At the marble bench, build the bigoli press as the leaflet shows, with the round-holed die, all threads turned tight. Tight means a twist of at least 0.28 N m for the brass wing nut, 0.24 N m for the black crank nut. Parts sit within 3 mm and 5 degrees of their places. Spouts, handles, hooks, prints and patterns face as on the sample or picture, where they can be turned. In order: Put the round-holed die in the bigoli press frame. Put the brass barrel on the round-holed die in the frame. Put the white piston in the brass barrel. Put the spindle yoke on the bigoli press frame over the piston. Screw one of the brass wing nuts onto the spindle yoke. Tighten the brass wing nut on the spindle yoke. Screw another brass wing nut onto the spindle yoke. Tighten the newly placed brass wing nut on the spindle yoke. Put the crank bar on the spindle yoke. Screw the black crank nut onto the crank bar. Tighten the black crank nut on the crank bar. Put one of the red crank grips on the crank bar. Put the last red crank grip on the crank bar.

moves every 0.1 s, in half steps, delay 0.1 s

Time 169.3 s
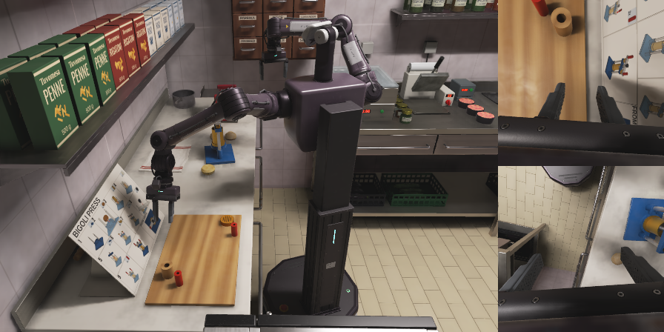C531 R527641694500600500404500471110e597576661 L419712503497592462400500507044e487611532

L547498397494450500500
L546502400496458500500
L545512402497468499500
L541522410497478499500
L535534427497486499500
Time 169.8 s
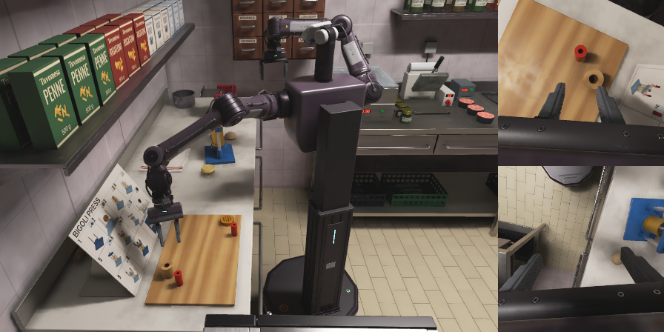C531 R527641694500600500404500471110e597576661 L431714476514591460406500467044e482616532

L528542443498492501500e486554492
L517542464498496501500e489554493
L512534481
L506520493
hold
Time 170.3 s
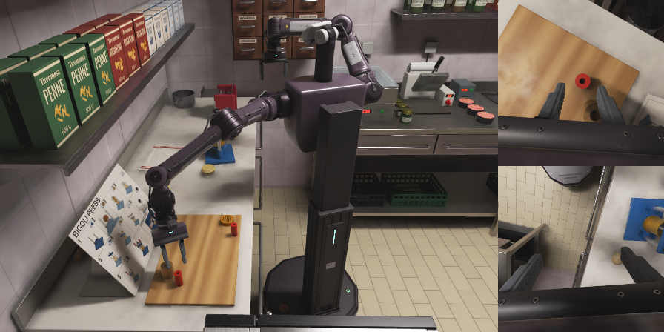C531 R527641694500600500404500471110e598576661 L437725464517590460408500461044e480628531

hold
hold
L504510492
L505524485
L505536483
